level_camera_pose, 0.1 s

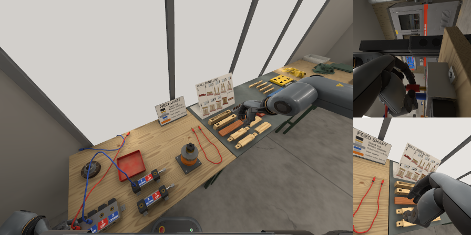R 308 397 372, 0 100 0, 0 0 100, 27, tips 17 25 124, 25 68 124, 6 69 125, -15 69 121. L -407 672 11, 82 45 35, -55 43 72, 2, tips 15 -30 108, 24 -52 110, 6 -45 64, -14 -43 56. Base. Camera 748, 0 71 70, 100 0 0
R577599343500600500500500600027t500500500i500500500m500500500r500500500 L398668253582545535445543572002t500500500i500500500m500500500r500500500 B500500500

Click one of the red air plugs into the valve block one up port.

Rt500500499 L398669253582545535445543572000t505484493i499515490
